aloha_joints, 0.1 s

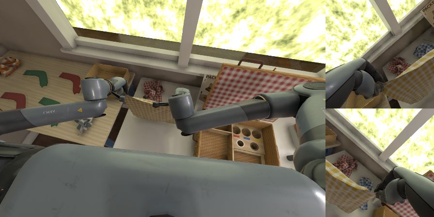R joints 60 48 -95 134 17 -95 113, 417 -40 1078, 5 -5 -100, 99 -13 5, 0, tips 16 47 122, 24 53 126, 6 47 123, -14 43 56. L joints 8 86 -48 138 14 -52 74, 447 242 1077, 5 4 -100, -99 13 -4, 0, tips 14 -43 122, 24 -54 124, 6 -51 122, -14 -43 57. Torso joints 867. Base. Head 6 63. Camera 113 6 1601, 45 5 -89, 10 -99 0
[0.144, 1.498, -0.832, 2.414, 0.238, -0.903, 1.283, 0.00, 0.014, -0.043, 0.122, 0.024, -0.054, 0.124, 0.006, -0.051, 0.122, -0.014, -0.043, 0.057, 1.040, 0.833, -1.662, 2.346, 0.293, -1.667, 1.978, 0.00, 0.016, 0.047, 0.122, 0.024, 0.053, 0.126, 0.006, 0.047, 0.123, -0.014, 0.043, 0.056, 0.867, 0.000, 0.000, 0.000, 0.101, 1.098]

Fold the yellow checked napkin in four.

[0.133, 1.493, -0.865, 2.405, 0.184, -0.888, 1.311, 0.00, 0.021, -0.073, 0.106, 0.023, -0.037, 0.116, 0.006, -0.039, 0.116, -0.013, -0.043, 0.057, 1.024, 0.818, -1.689, 2.334, 0.264, -1.674, 1.990, 0.00, 0.022, 0.076, 0.106, 0.022, 0.031, 0.116, 0.006, 0.033, 0.115, -0.013, 0.042, 0.057, 0.867, 0.000, 0.000, 0.000, 0.100, 1.098]
